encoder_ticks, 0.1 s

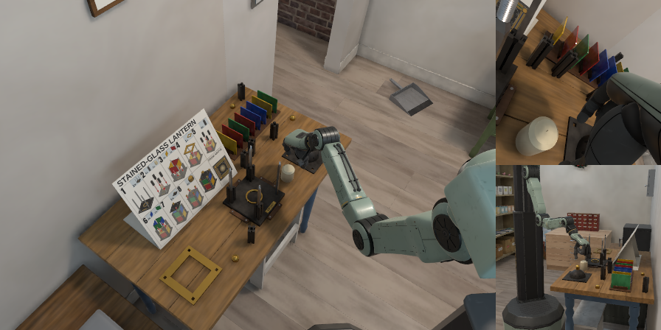R joints -14 21 80 7 -64 -23, 694 187 94, 7 -11 -99, 83 56 0, 41, tips 20 15 148, 20 97 150, 8 52 89, -13 48 79. Torso joints 747. Base. Camera -252 419 1285, 61 -3 -79, -5 -100 1
1888,2285,2962,2126,1317,1784,41,20,15,148,20,97,150,8,52,89,-13,48,79,747,0,0,2048

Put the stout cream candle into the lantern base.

1888,2285,2952,2131,1326,1761,41,19,15,148,20,97,150,8,53,89,-13,48,79,747,0,0,2048
